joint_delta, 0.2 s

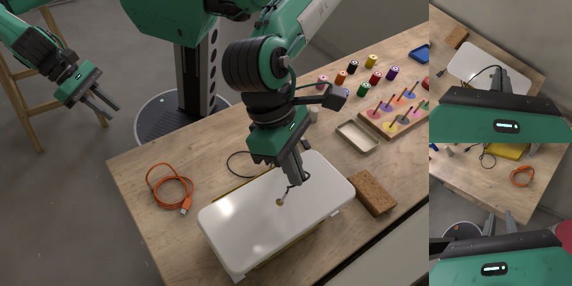R joints 89 21 -81 93 -69 56 -29, 574 117 119, -8 73 -68, 100 10 -2, 22. L joints -36 136 28 78 97 -84 93, 646 578 236, 10 51 -85, 98 -19 0, 2. Torso joints 478. Camera 956 550 664, -58 -23 -78, -41 91 3

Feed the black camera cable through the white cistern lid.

L503497498509498500505498
